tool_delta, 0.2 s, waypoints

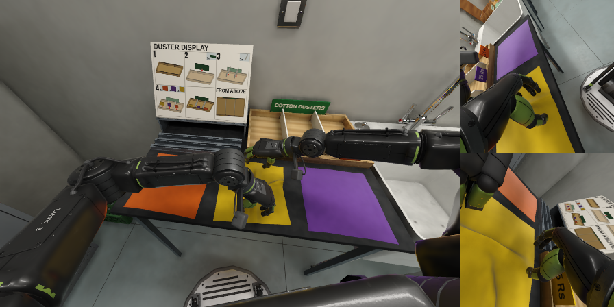R 101 477 395, -15 96 25, -93 -22 29, 50, tips 15 14 124, 24 80 125, 6 79 125, -10 40 66, -21 39 59. L 69 477 206, -16 99 3, -98 -16 -6, 51, tips 15 -14 124, 24 -79 125, 6 -79 126, -10 -40 67, -21 -39 60. Base. Head -8 47. Camera 508, 0 73 68, 100 0 0

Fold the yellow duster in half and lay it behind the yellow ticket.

R503500513500500500501t500500500i500500500m500501500r500500500l500500500 L502493512500500500501t500500499m500500500r500499499l500500500 B500500500
